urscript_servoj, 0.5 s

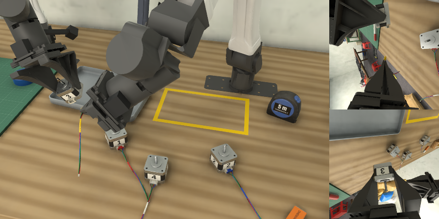R joints 32 -6 118 35 77 30, 317 -71 117, 34 48 -81, -18 88 44, 42. L joints 24 14 103 22 52 43, 401 9 143, 23 -78 -58, 4 61 -79, 1. Camera 797 250 509, -75 -17 -64, -22 97 0
servoj([0.5517, -0.1129, 2.0576, 0.6087, 1.3424, 0.5288]) # right
rq_move(113) # right
servoj([0.4125, 0.2362, 1.8012, 0.3766, 0.8997, 0.7506]) # left
rq_move(252) # left

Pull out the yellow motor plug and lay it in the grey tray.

servoj([0.6455, 0.1320, 1.9862, 0.4454, 1.8736, 0.5531]) # right
rq_move(148) # right
servoj([0.4753, -0.0075, 1.9186, 0.6306, 0.8380, 0.1371]) # left
rq_move(255) # left
